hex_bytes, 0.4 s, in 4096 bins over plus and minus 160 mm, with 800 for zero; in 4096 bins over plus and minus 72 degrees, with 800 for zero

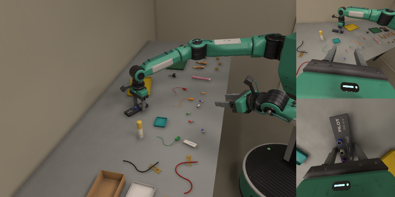R -105 817 1161, -4 100 -3, -65 0 76, 60. L 265 589 848, -62 37 69, 75 0 66, 59. Camera 832, -4 55 83, 100 7 0

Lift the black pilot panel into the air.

8028037FE800803800DD6800800800800800800758
